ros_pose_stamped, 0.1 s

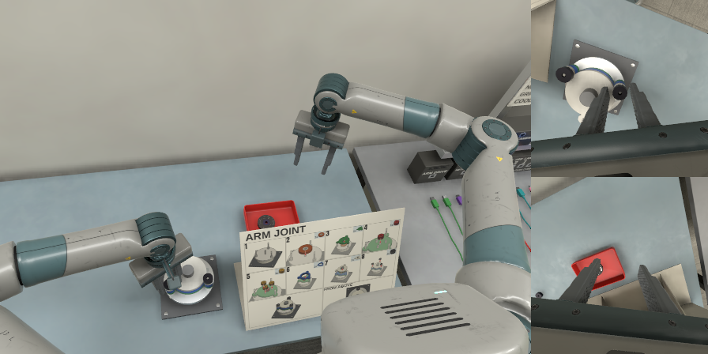R 646 -220 228, 0 0 -100, -59 -80 0, 68. L 456 210 111, 0 0 -100, -37 93 0, 37. Base. Camera 59 170 1079, 54 -24 -80, -29 -95 9
right_pose: {position: {x: 0.6463, y: -0.2195, z: 0.2284}, orientation: {x: 0.950, y: -0.313, z: 0.001, w: 0.001}}
right_gripper: {position: 0.0685}
left_pose: {position: {x: 0.4556, y: 0.2098, z: 0.1106}, orientation: {x: 0.186, y: -0.983, z: 0.001, w: 0.001}}
left_gripper: {position: 0.0374}
base: {forward: 0.0000, left: 0.0000, turn_left: 0.000}

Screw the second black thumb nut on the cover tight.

right_pose: {position: {x: 0.6464, y: -0.2195, z: 0.2283}, orientation: {x: 0.950, y: -0.313, z: 0.001, w: 0.001}}
left_pose: {position: {x: 0.4557, y: 0.2101, z: 0.1107}, orientation: {x: 0.480, y: -0.877, z: 0.001, w: 0.001}}
base: {forward: 0.0001, left: -0.0001, turn_left: 0.000}
